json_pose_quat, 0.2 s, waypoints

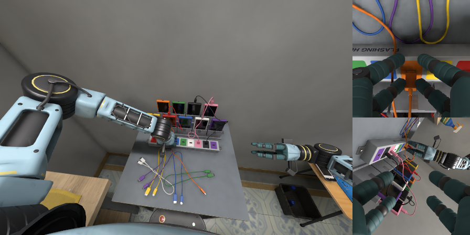R 411 -310 148, 9 97 -21, -58 22 78, 42, tips 19 -29 131, 19 29 132, -19 29 131, -19 -29 131. L 450 95 57, 32 0 -95, 0 100 0, 14, tips 19 15 131, 19 -15 131, -19 -14 131, -19 13 131. Base. Camera 131 8 620, 66 9 -75, 13 -99 0
{"right": {"position": [0.411, -0.310, 0.148], "rotation": [0.227, -0.212, 0.747, 0.588], "gripper": 0.042, "thumb": [0.019, -0.029, 0.131], "index": [0.019, 0.029, 0.132], "middle": [-0.019, 0.029, 0.131], "ring": [-0.019, -0.029, 0.131]}, "left": {"position": [0.450, 0.095, 0.057], "rotation": [0.162, -0.002, 0.987, 0.000], "gripper": 0.014, "thumb": [0.019, 0.015, 0.131], "index": [0.019, -0.015, 0.131], "middle": [-0.019, -0.014, 0.131], "ring": [-0.019, 0.013, 0.131]}, "base": [0.000, 0.000, 0.000]}

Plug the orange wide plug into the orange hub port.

{"right": {"thumb": [0.019, -0.030, 0.131], "index": [0.019, 0.030, 0.131]}, "left": {"position": [0.451, 0.096, 0.051], "rotation": [0.161, -0.002, 0.987, 0.001], "middle": [-0.019, 0.001, 0.125], "ring": [-0.019, -0.003, 0.124]}}
